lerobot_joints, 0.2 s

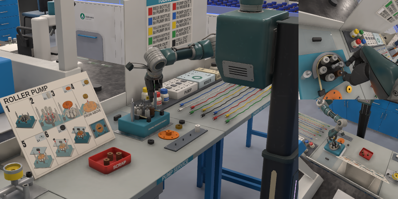R joints 62 33 -81 105 33 -109 112, 522 -112 140, -3 -4 -100, 67 -74 1, 7, tips 16 31 124, 16 64 124, 6 43 73, -10 41 65, -22 39 58. Torso joints 786. Base. Camera -528 1342 768, 55 -76 -33, -81 -59 0
{"j1.pos": 61.8, "j2.pos": 32.6, "j3.pos": -81.4, "j4.pos": 105.3, "j5.pos": 32.5, "j6.pos": -108.5, "j7.pos": 112.4, "grip.pos": 8, "thumb_x.pos": 15.8, "thumb_y.pos": 31.1, "thumb_z.pos": 123.6, "index_x.pos": 16.0, "index_y.pos": 63.6, "index_z.pos": 124.4, "middle_x.pos": 6.1, "middle_y.pos": 43.4, "middle_z.pos": 72.7, "ring_x.pos": -10.2, "ring_y.pos": 40.6, "ring_z.pos": 64.8, "little_x.pos": -21.6, "little_y.pos": 39.4, "little_z.pos": 58.3, "t1.pos": 785.6, "forward.pos": 0.0, "left.pos": 0.0, "turn_left.pos": 0.0}

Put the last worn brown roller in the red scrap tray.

{"j1.pos": 60.8, "j2.pos": 30.5, "j3.pos": -80.6, "j4.pos": 103.4, "j5.pos": 34.0, "j6.pos": -113.0, "j7.pos": 122.4, "grip.pos": 14, "thumb_x.pos": 15.3, "thumb_y.pos": 26.4, "thumb_z.pos": 124.1, "index_x.pos": 15.4, "index_y.pos": 66.4, "index_z.pos": 125.0, "middle_x.pos": 5.9, "middle_y.pos": 43.4, "middle_z.pos": 74.7, "ring_x.pos": -10.2, "ring_y.pos": 40.6, "ring_z.pos": 66.6, "little_x.pos": -21.3, "little_y.pos": 38.9, "little_z.pos": 60.1, "t1.pos": 786.1, "forward.pos": 0.0, "left.pos": 0.0, "turn_left.pos": 0.0}
